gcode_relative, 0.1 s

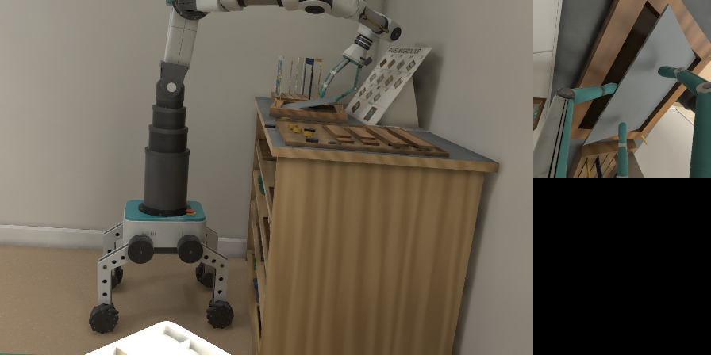R 555 -160 868, -39 12 -91, -87 28 41, 88, tips 0 -14 201, 59 35 201, -59 35 201. Base. Camera -105 -1951 1016, 24 94 -23, 97 -22 8

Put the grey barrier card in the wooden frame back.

G91 G1 X2.2 Y-0.2 Z-3.2 A0.0 B0.0 C0.0 S97.6
M100 (thumb) 0.0 2.0 -1.5
M100 (index) 2.1 1.2 -0.6
M100 (middle) -2.1 1.2 -0.6
